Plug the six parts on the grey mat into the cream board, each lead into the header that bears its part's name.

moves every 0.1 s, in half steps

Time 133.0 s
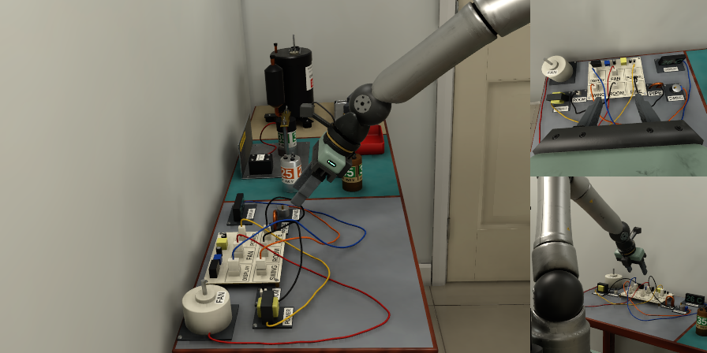C524 R503642541437578506509500600060e614546523

hold
hold
hold
hold
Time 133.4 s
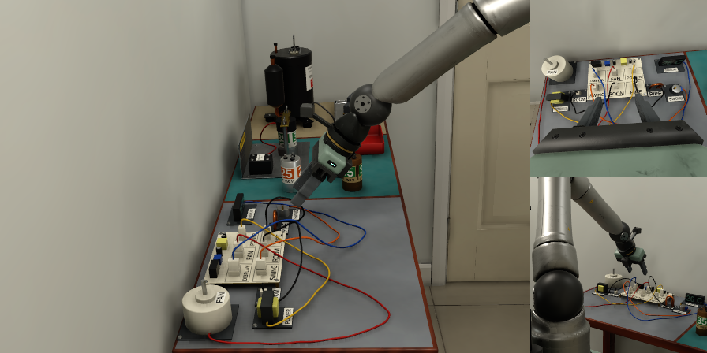C524 R503642541437577506509500600060e614546523

hold
hold
hold
hold
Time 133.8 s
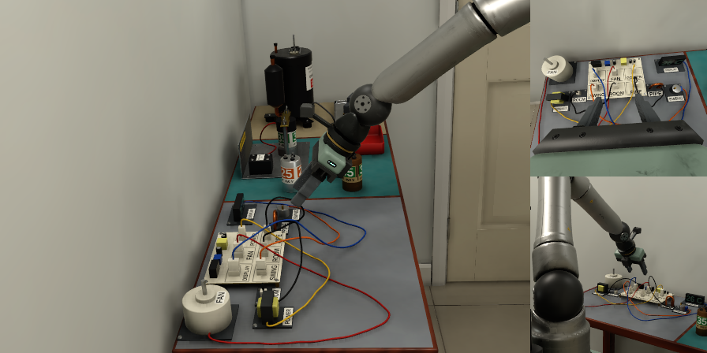C524 R503642541437578506509500600060e614546523

done
